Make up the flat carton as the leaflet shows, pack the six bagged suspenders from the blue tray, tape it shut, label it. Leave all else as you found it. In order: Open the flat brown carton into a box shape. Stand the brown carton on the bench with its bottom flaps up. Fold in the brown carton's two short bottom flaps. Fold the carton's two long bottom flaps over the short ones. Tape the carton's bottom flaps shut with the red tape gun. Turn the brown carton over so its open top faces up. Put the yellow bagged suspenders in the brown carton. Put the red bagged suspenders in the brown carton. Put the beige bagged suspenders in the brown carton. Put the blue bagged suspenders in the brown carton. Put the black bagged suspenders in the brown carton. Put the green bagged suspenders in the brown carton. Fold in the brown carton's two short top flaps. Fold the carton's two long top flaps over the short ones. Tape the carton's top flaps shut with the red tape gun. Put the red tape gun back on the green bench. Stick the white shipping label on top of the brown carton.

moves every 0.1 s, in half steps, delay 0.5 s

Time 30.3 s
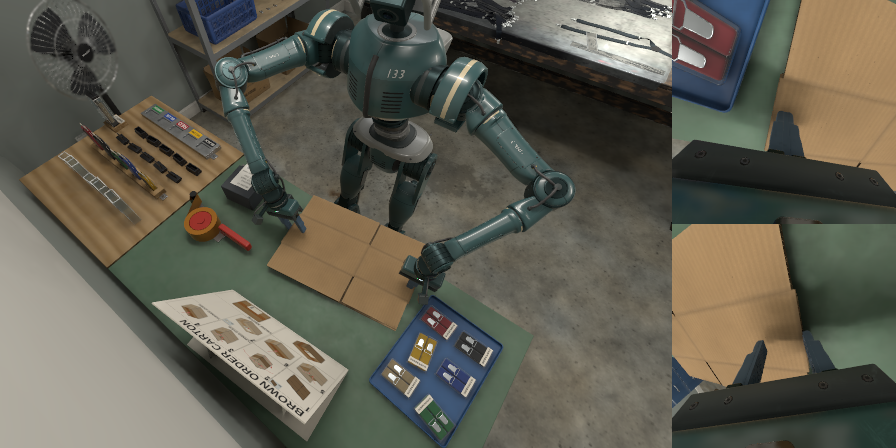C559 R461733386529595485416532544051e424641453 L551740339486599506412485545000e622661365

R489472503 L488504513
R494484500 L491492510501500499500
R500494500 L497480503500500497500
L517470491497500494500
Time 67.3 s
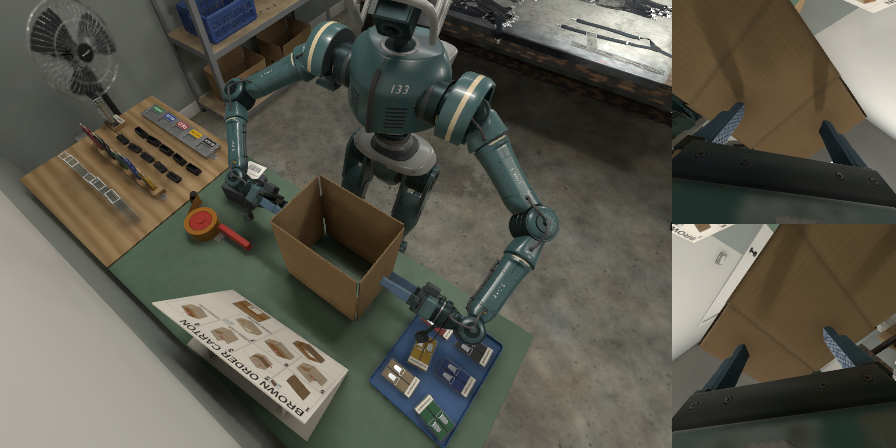C559 R466693373580501440533583544104e417673479 L527693326419499559468417455105e616675351

L500500500499500501500
hold
R504500498 L497500503
R524500498501502501500 L485500519500502497500
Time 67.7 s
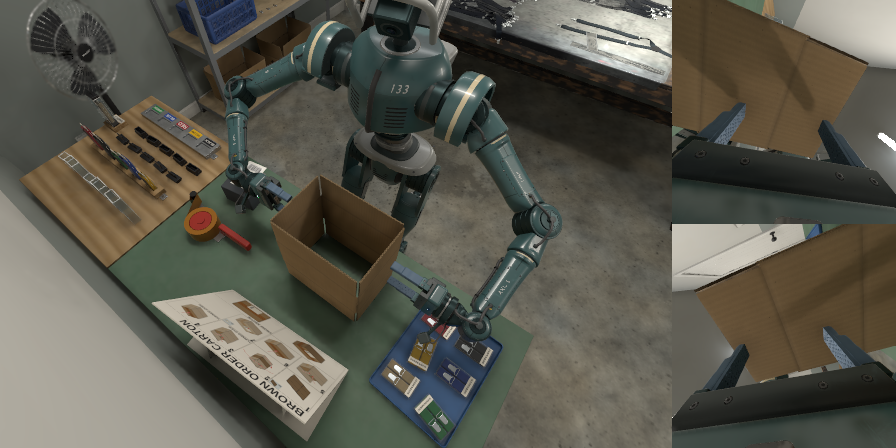C559 R466689375580500440506599509104e418674482 L529689328420499560495401491102e618675353

R544500494503504503500 L475500534498504496500
R543500488505502507500 L472500534495504493500
R532500483510500512496 L474500525491500489500
R525502482516498521500 L477502519484500479500
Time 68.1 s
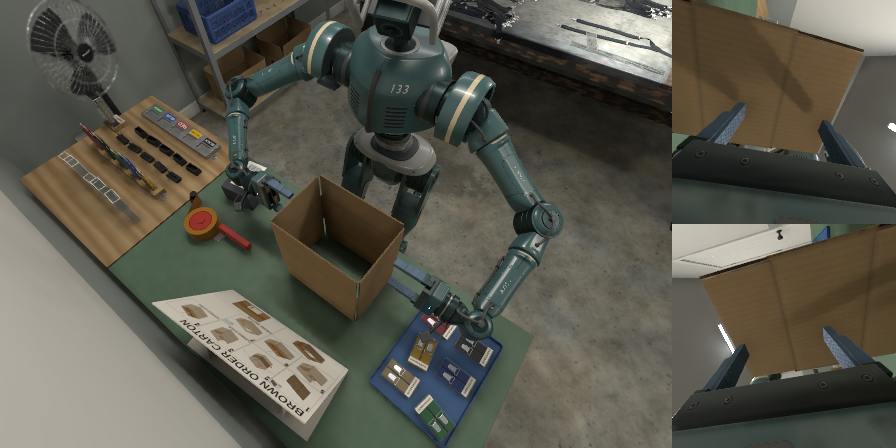C559 R467688376580500440500600499104e418674483 L530688328420498560502400500102e618675353

R529502483520498526500 L474506522480502474496
R532504483522498529500 L474506522479502473500
R532504483522498529494 L474506522479500473495
R530508485522498529500 L474508522478500471500
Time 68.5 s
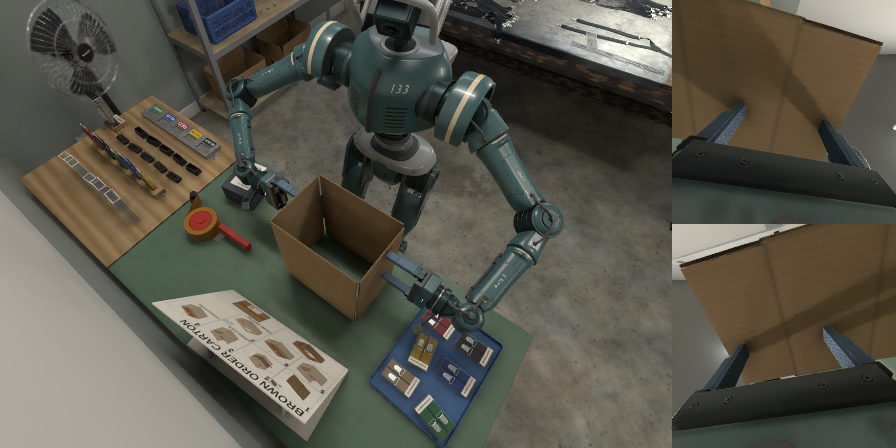C559 R473688374579503438498600501104e418674481 L526688333421502561499400501102e619675353

R530510485522496529494 L473508521479502473493
R529512486522496529500 L474512520479502473500
R529514486522496529492 L475516521479502473492
R526518489522498526500e527412429 L477518519479500473500
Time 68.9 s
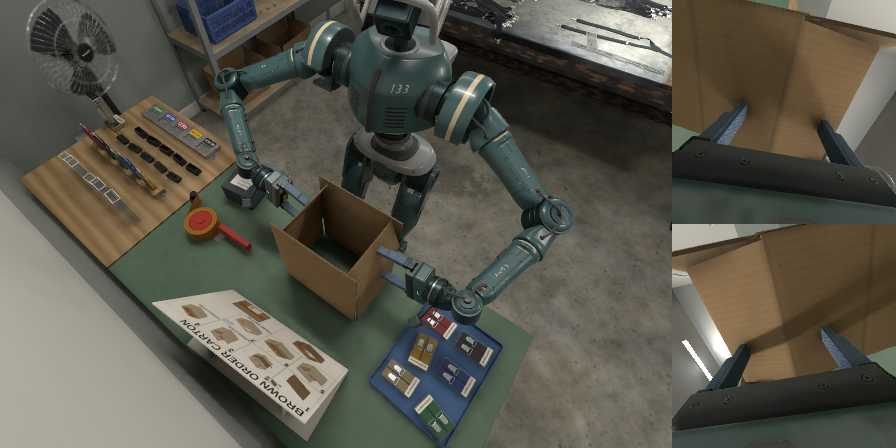C559 R475689372575527440479596516100e414661476 L524689335424526559480404516099e621669352

R524516489522498526490e537416428 L478516518480500474490
R522520491521498527500e542428430 L481518518480502474500
R519518491521498527489e547438434 L482516516482502475489
R514520494521498527500e551442438 L485518513480502474500
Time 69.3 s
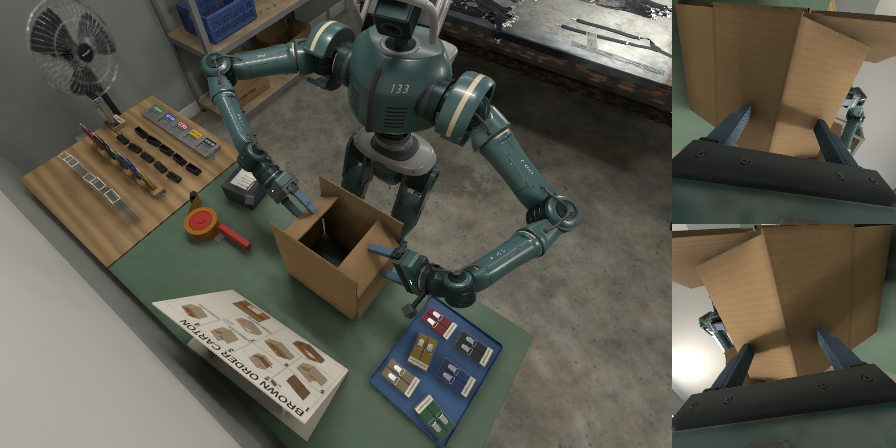C559 R477691371566554448457584533089e413642466 L522691336433554551458416533089e620664349

R514518494520498526488 L486516512480502474488
R511518497521498525500 L491518510480502474500
R508516497521498525490 L492516509481502477490
R506516500519498523490 L496516504482500478490
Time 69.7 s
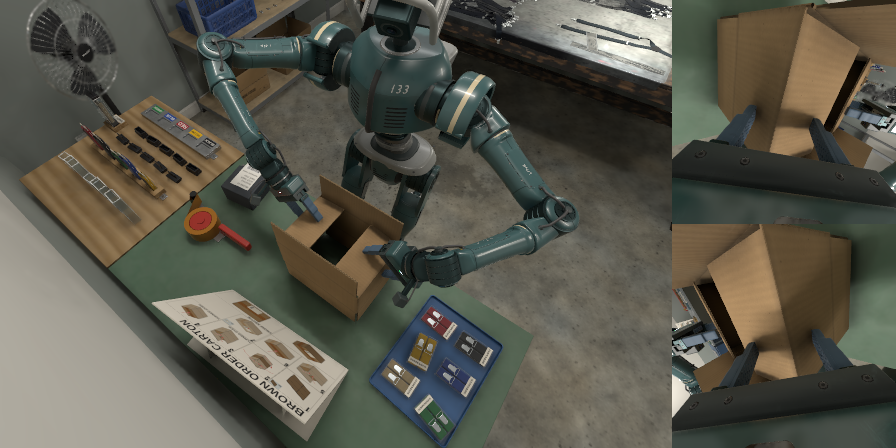C559 R478694370550577460440564547075e419623453 L521694337449576539440435547075e616661346

R501514501516498521490 L497514503484500479490
R497514506515500519490 L501514499486502479490
R495514506514500518490 L503512497488502481490
R492514509512498516490 L508512494488500484490
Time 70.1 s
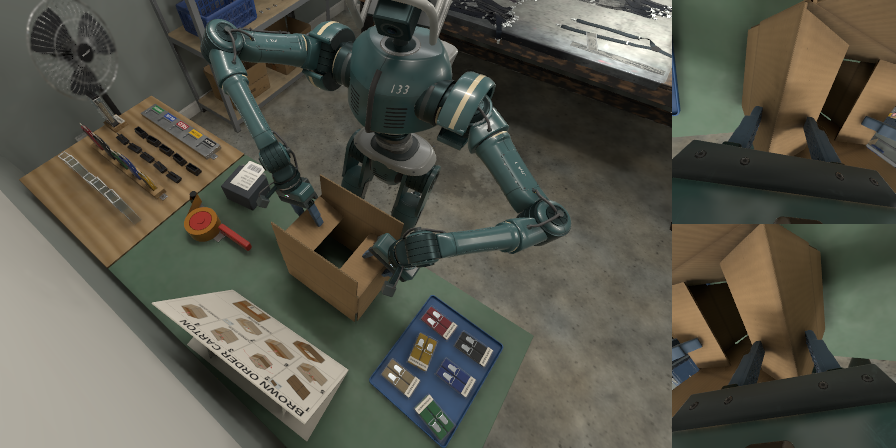C559 R478697371533590473429543556058e430610442 L521697337466590526429457555059e609659343

R491512510510498512490 L510510493490500488490
R491510510509500508490 L511508491494500492490
R490506507506500505490e497508497 L508506494497500494490
R495504506503500503490 L507504495498500496490
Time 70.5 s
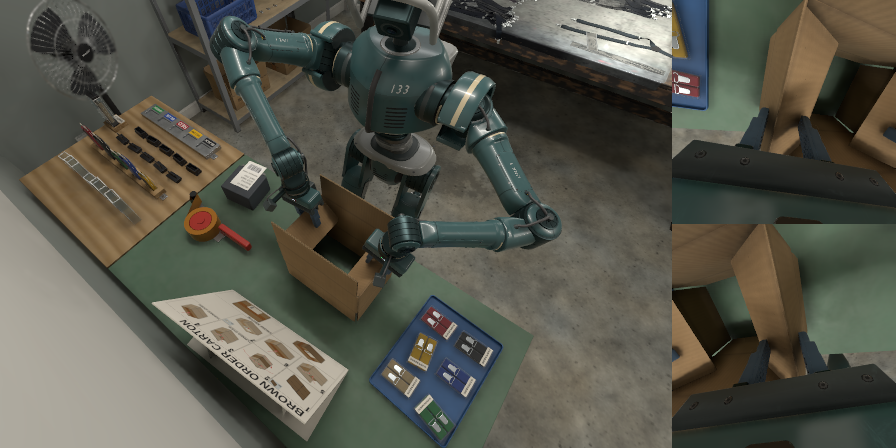C559 R476699372514598489422518561040e440605434 L523700336485598511423481560041e603658340

R499502501503500500540 L501504499500500497540
R500502500501500499540 L500504500500500500540
R499502501500500500540 L501502499500498500540
R499502501500500500536 L501502499500498500534
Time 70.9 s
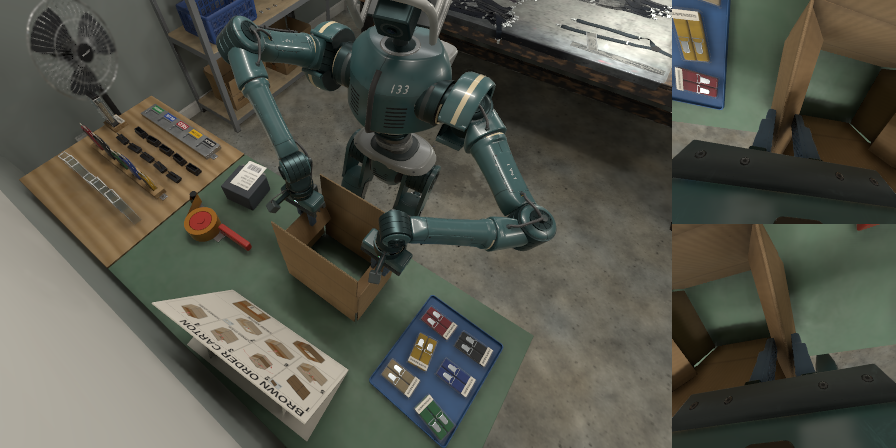C559 R475700373504600495421506561021e445604431 L524701335494600504422493562024e600658339

hold
hold
R497502500501500501500 L501502499501500499500
hold
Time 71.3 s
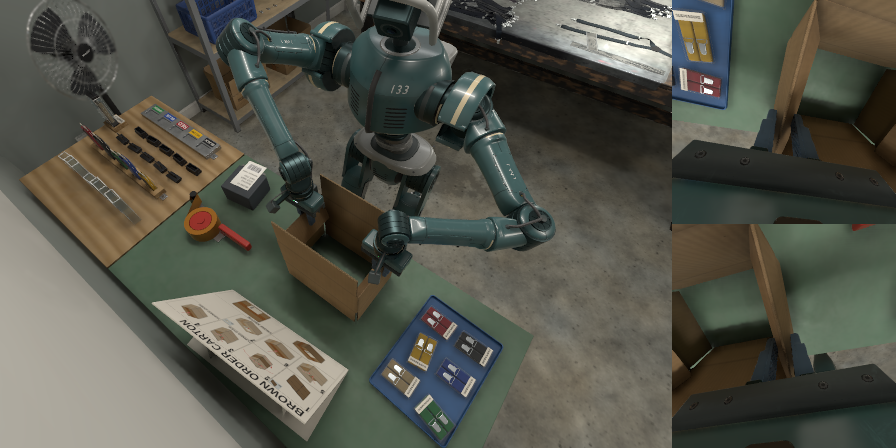C559 R474701374503600497421504561024e444605431 L525701334496600503422495562026e600658339

R499492499 L500492500
R504456496 L496454504
R508416488500500500496 L492414509500500500496e484466491
R509400478497500497500 L489398517502500504500e480454490
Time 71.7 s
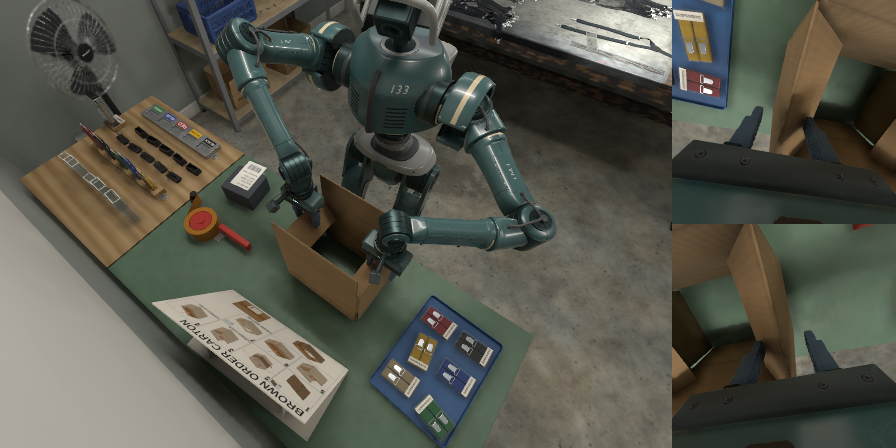C559 R474701374503600497421504561056e444605431 L525701334496600502421495561057e600658339

R504404466494500492483 L488402525505500507484e491444492
R496412448490500488500 L492412536510500512500e503454497
R489418433486500482483 L493416543515500516483
R485424424485500481500 L495424553516502521500
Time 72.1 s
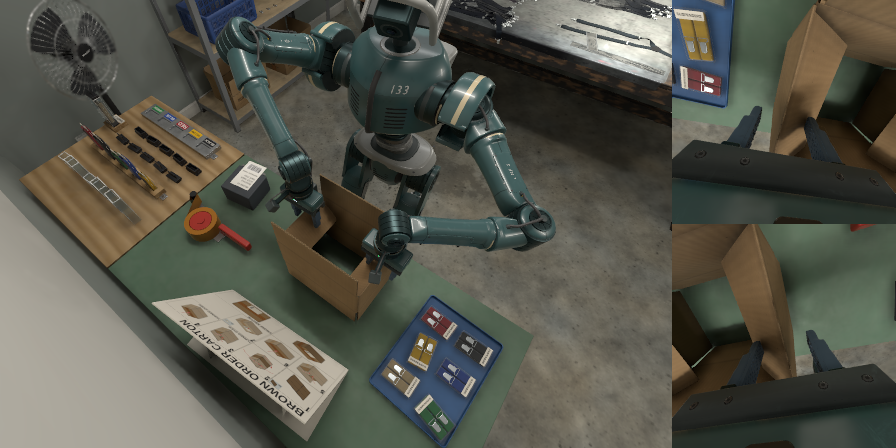C559 R474697374503600498421504561060e444604432 L525698334496600503421495561060e599657339

R485432419484500479485 L495430558516500521485
R491448413484500479500 L494448568518500522500
R496470407483500477487 L493468578518500522488
R501492398483500477500 L494492589518500522500
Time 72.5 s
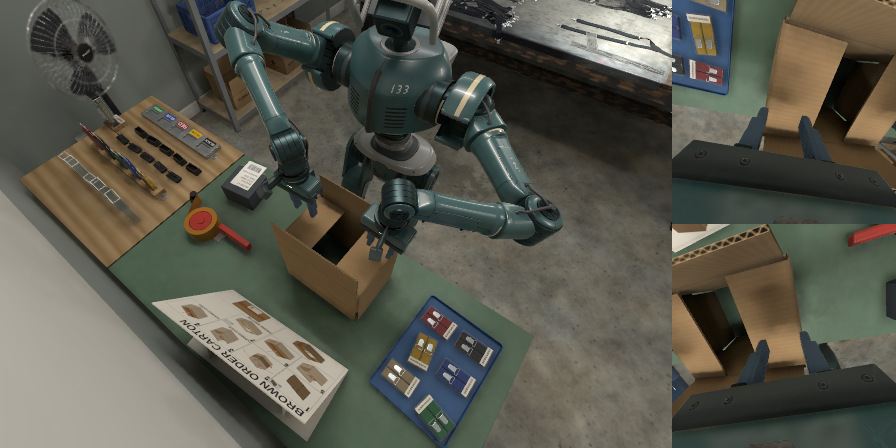C559 R475677367508599493421510561043e444599436 L522677339491599506421489561044e598646337

R504510395482500478489 L494510598518500522489
R507528401482502478500 L493528597518500522500
R510544415484502482500 L491544581516500518500
R515568446488502489500 L487568553510500512500
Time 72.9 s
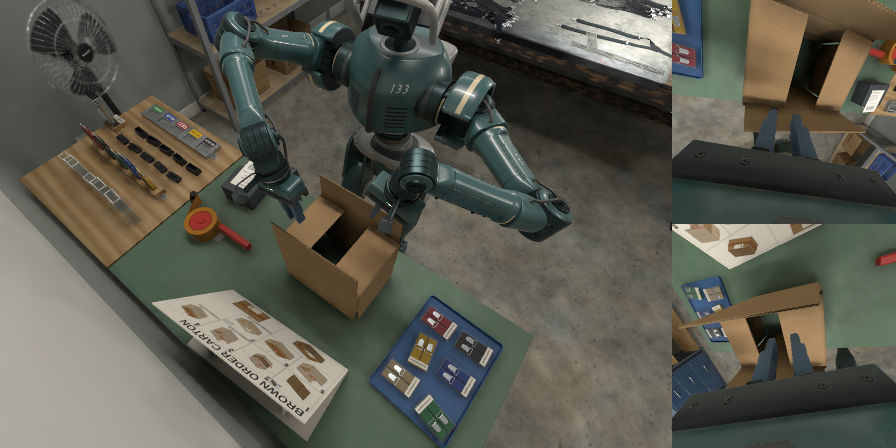C559 R472663350522596482424528559019e443604432 L521663352476595518425470559020e601644338

R516580474 L485580525
R508556491499500499500 L490554507
L496520502
L500502500
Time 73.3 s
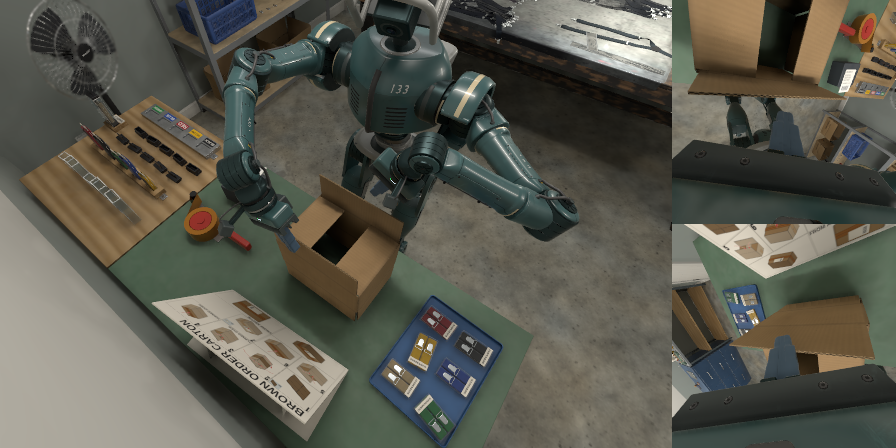C559 R473664329538588472430547554000e449618420 L520664371462588529431452554000e606647340

hold
hold
hold
L500500497
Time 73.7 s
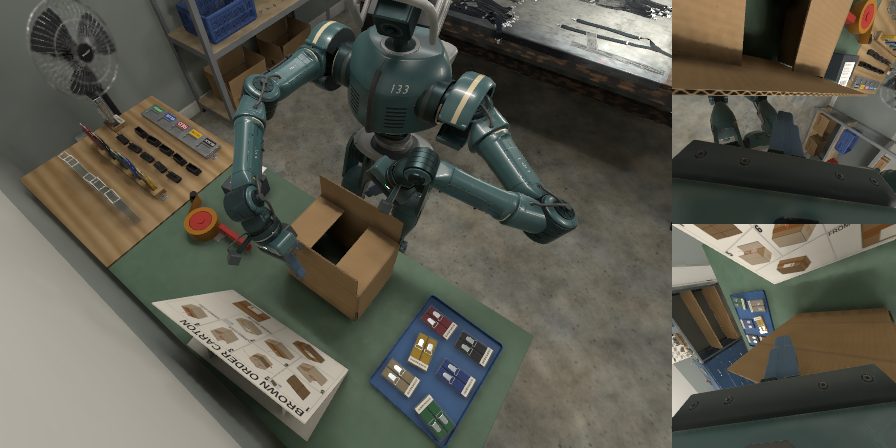C559 R475677322542585467433553552000e452629415 L518677379457584533434446552000e609653341

hold
hold
R503498503 L497498497
R515484519 L484484479
R530470538 L470470462
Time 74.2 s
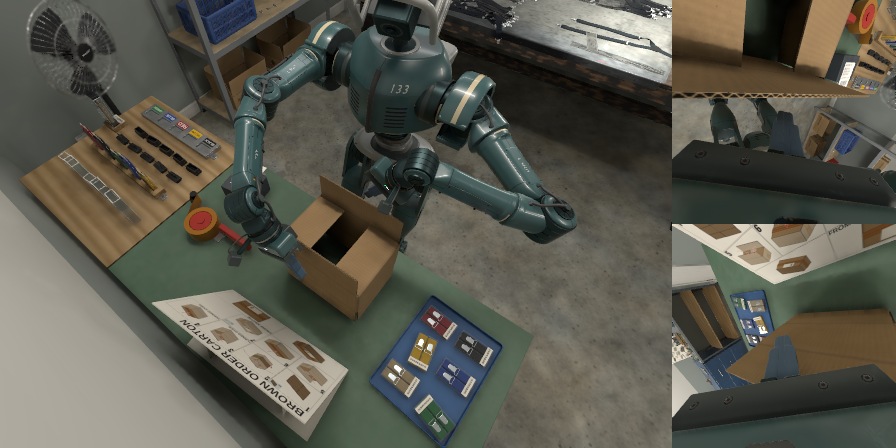C559 R475677322542585467433553552000e452629414 L518677379457584533434446552000e609653342

R539472552499500499500 L460474449501502501500e464492486
R542486558496500496500e458454546 L457486447504500504500
R542504558490500488500e450474549 L458504442510500512500
R542516558486498479500e443498551 L459516444514500521500
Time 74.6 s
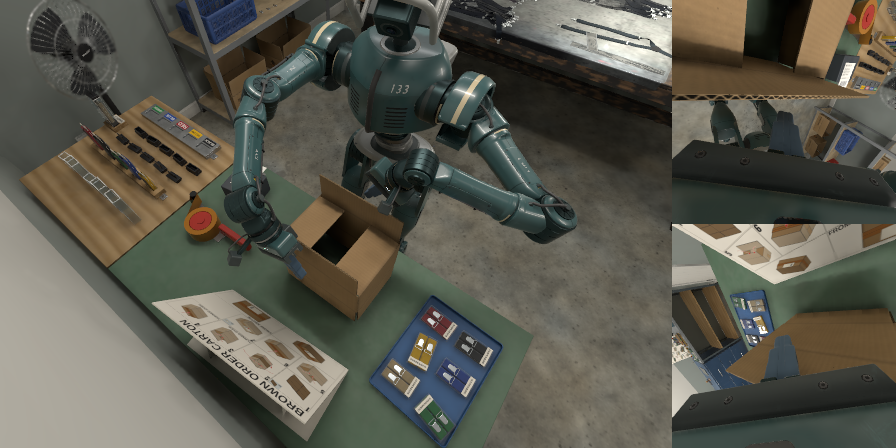C559 R475677322542585467433553552000e452628415 L518677378457584533434446552000e609653341

R539536558488498478500 L464534445514498521500
R533548550491498483500 L469548448511498518500
R527562541497498489500 L475558456506498511500
R523564534500498494500 L483560465502498507500
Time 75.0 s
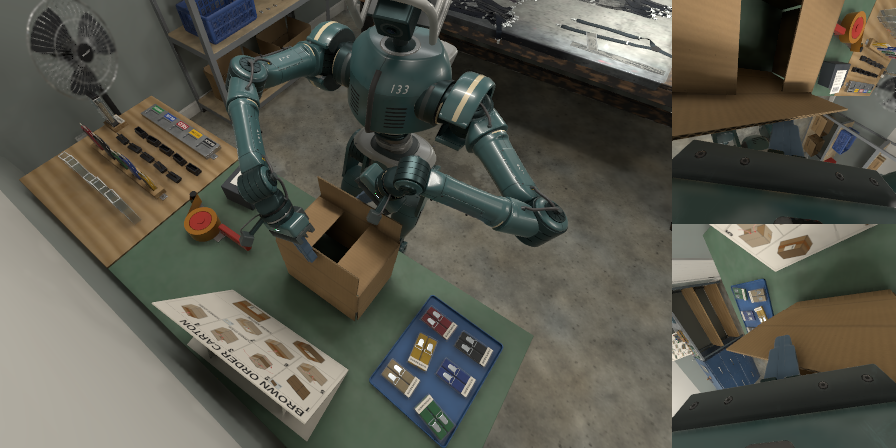C559 R482672331542584465434555551000e444619423 L510673369457583535434444551000e603653339

R514548523 L489544479
hold
hold
R503508503
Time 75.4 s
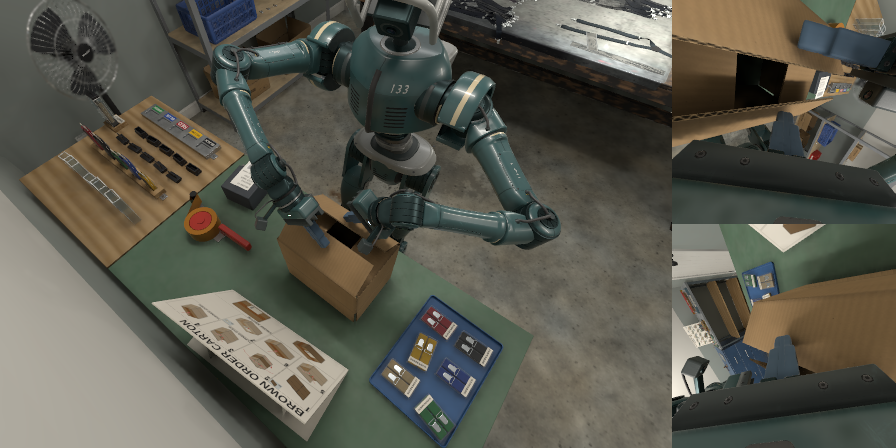C559 R489678341552574457442568545000e433620432 L503678359447573543443432545000e603659340

R500502500 L503498500
R494478489 L507474510499500499500
R485452475504502504500 L515448525497502494500
R473442456509502511500 L526440543492504488500
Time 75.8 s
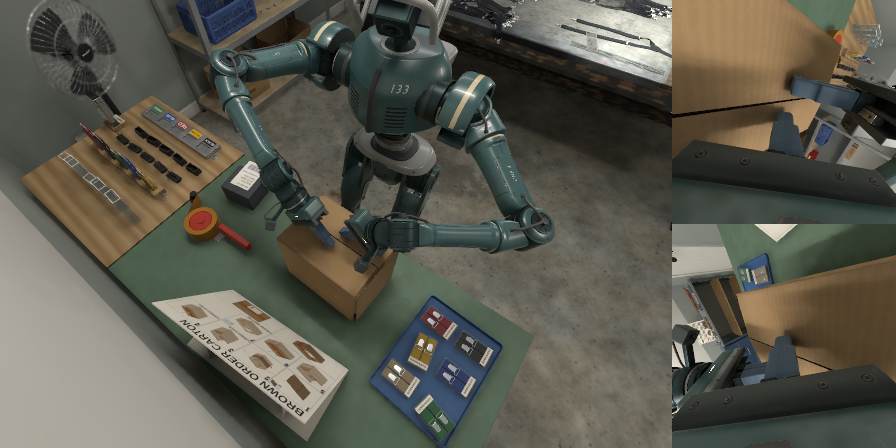C559 R492685345554572456444570544000e431623434 L501686354445571544445429544000e603663341

R465446446514502518500 L533444552486502482500
R461444445516500521500 L533442552482502481500
R456442459515498522510 L525438550481504485515
R439470504509490522508 L486450544485516502500
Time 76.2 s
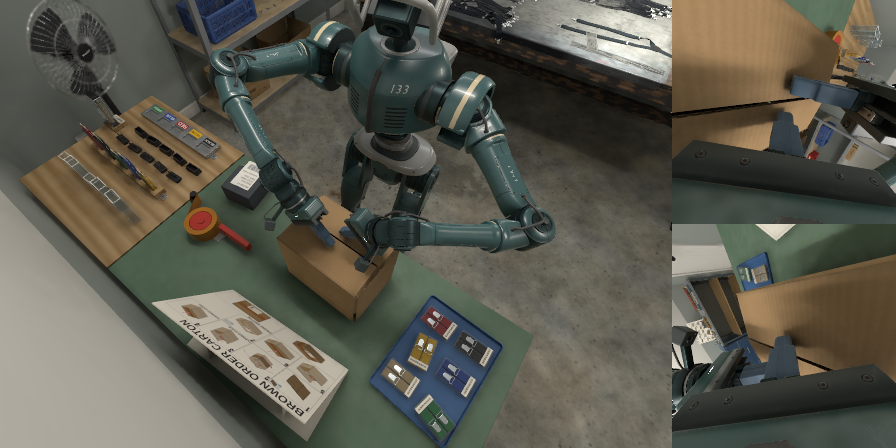C559 R492684345554572457443569544000e431623434 L501684355444571543445429544000e603662341

R423506549502482521507 L445470536487526518529
R410526572501478520500 L422482532488532527500
R410526575502478518506 L419484532489532530526
R414526576502478518500e454492559 L423484530487530532500
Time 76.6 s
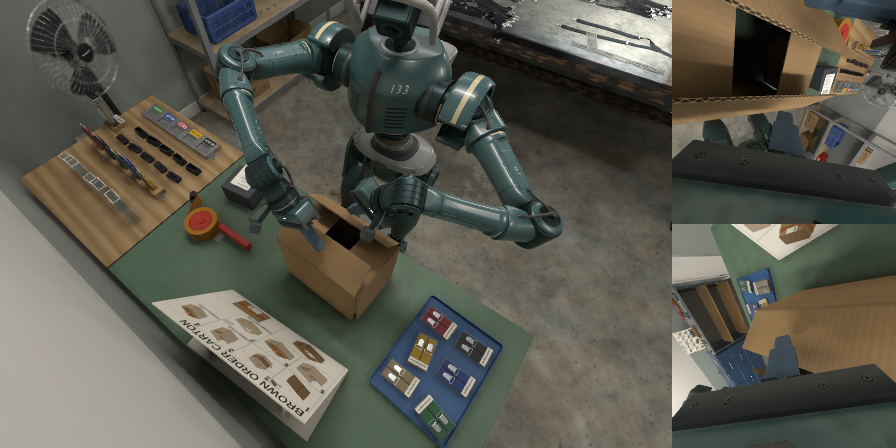C559 R486673337547579461438561550000e439617427 L506673363452578539439438550000e602654339

R415528574502476518505e459494560 L425482529484528532522
R413526575502476518500 L423482530483528530500
R411526573504476517504 L423484530483528530519
R413526575504476517500 L423484530482528532500
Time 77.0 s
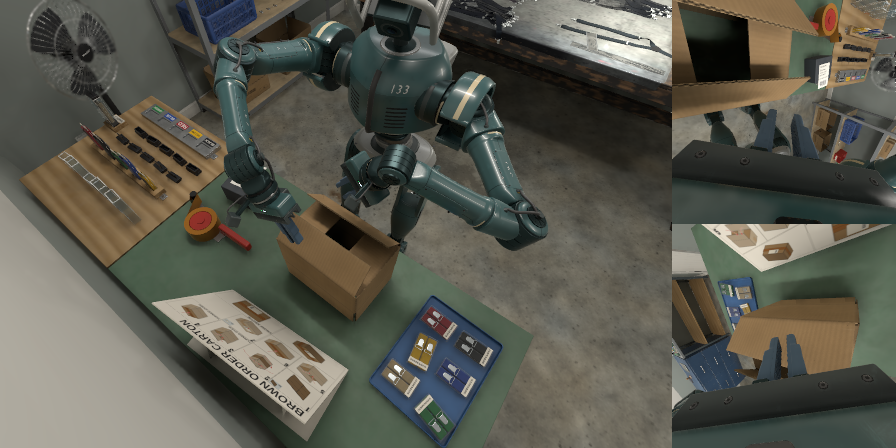C559 R470670342536588471424546546010e436614432 L499664372452580536453442566026e590652336

R414526573504476517505 L426482530482526532519
R413526575505476515500 L425482532480524533500
R413526575506476517505e480506552 L423482530480524533519
R413526575508476515500e482506552 L425482529480522533500
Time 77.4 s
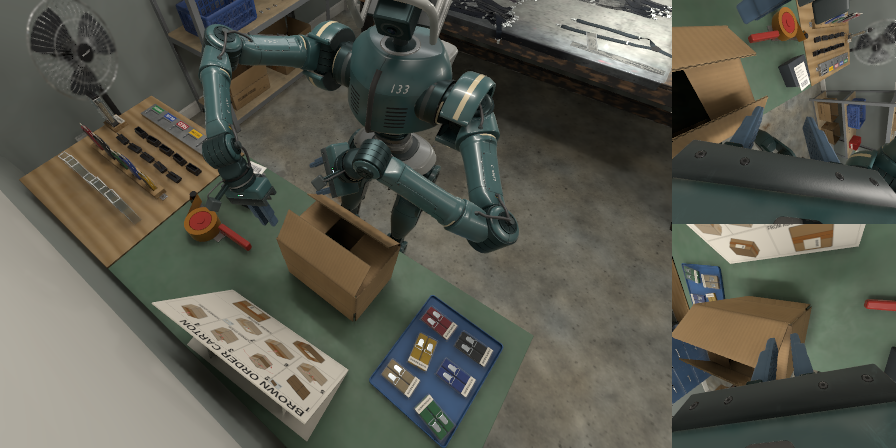C559 R452675358529593477412535532019e427614444 L483660378443572539482442580057e576654336

R414524573506476514504e484508550 L422482529477522534511
R413524575506476514500 L412480533473524538500
R413524575508474515505 L403476538469524542500
R411524573509474514500e484528547 L410476536471522541500
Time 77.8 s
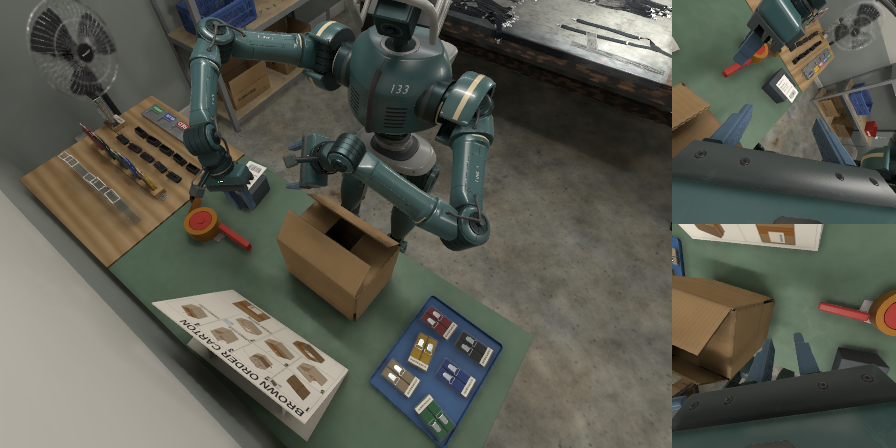C559 R436680372522596483405525519028e420616456 L469657384437565542507451587084e563656338

R411526573508474512505 L428482529476516532500
R413526575508476512500 L458490516487510520500
R414524573510476512504
R414524573510474512500e493526534
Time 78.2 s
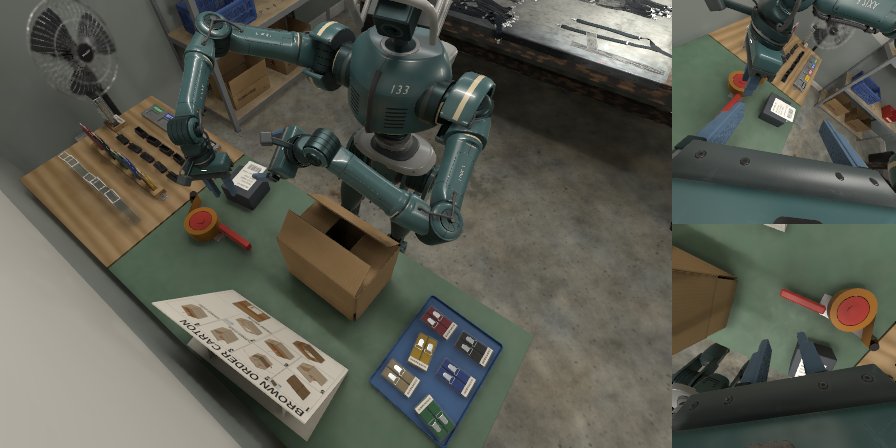C559 R418685388514599491401514503037e417618467 L452653390429556544532470590105e550657343

R413524575510474512505e493530534 L501500499500498500500
R411524576512476511500e496526531
R413524575512476511503e498514523
R414524573512474511500e498516520
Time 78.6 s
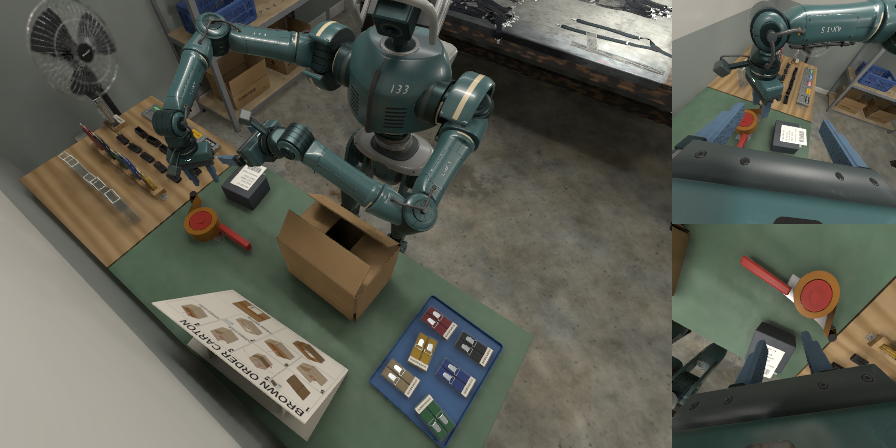C559 R397691405504600499402504482047e414623477 L434649397423544545550499587105e539656349

R412522572512474511500e496524516 L501500499
R413524575513474509500e498526514
R413524575514476508500
R413524575514476508500
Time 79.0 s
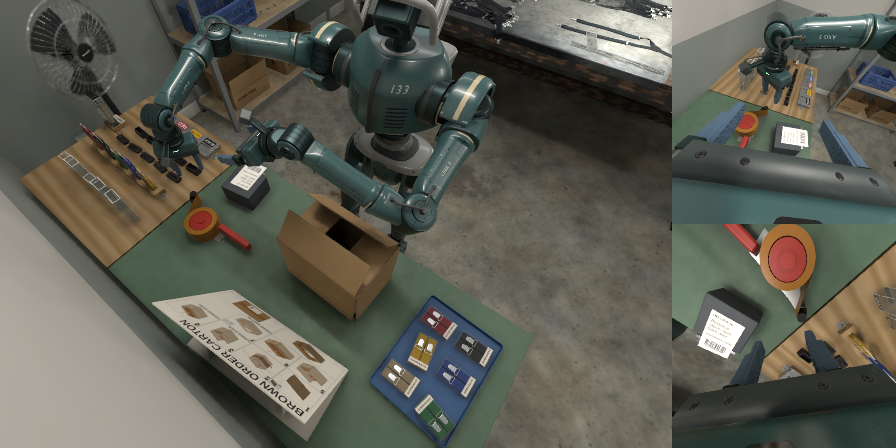C559 R379696421496600507406499465056e413629484 L434649397422544545550500587105e539657349

R411522573514474508500
R413524575514474508500
R419522567514476508500
R448514542
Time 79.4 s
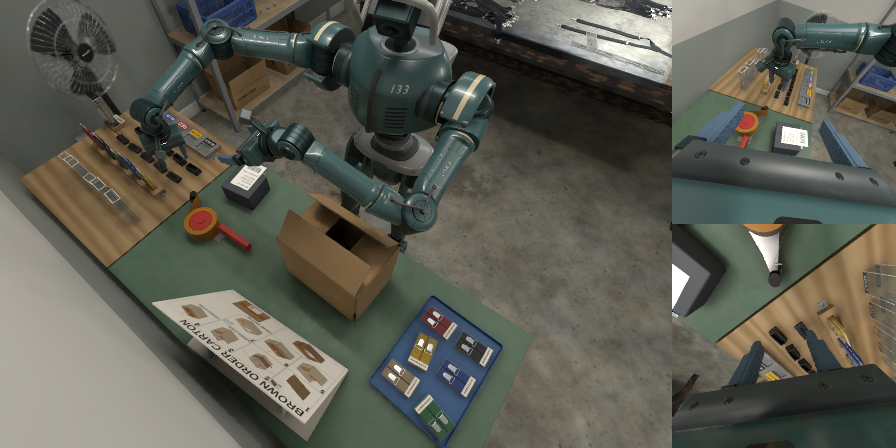C559 R361701437487598514415496448059e412633488 L434649397422544545550500587105e539657349

R481504512503494503500
hold
R501498499
hold
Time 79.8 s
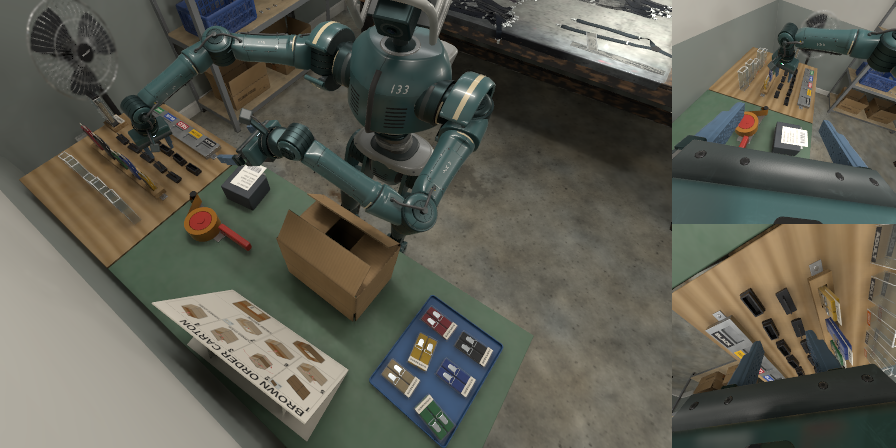C559 R344705451481596520424498435059e411638486 L434649397422544545550500587105e539657349

hold
B500501500
B500504501
B500508502
